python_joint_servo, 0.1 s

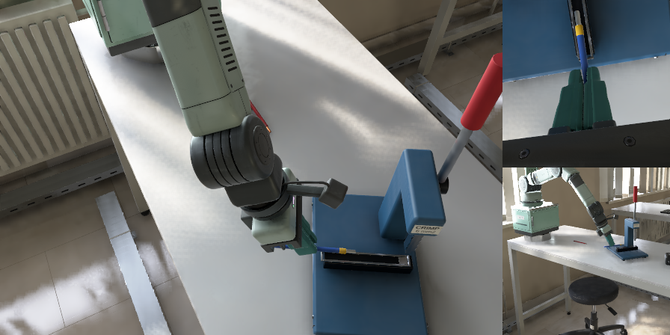R joints 8 67 6 71 33 35 89, 642 6 75, 22 38 -90, 86 -51 0, 5. Camera 896 -205 686, -54 27 -80, 45 89 -1
arm.servo_j([0.136, 1.163, 0.098, 1.246, 0.568, 0.619, 1.556])
arm.gripper.move(0.005)

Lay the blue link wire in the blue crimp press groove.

arm.servo_j([0.132, 1.173, 0.096, 1.228, 0.567, 0.625, 1.560])
arm.gripper.move(0.000)
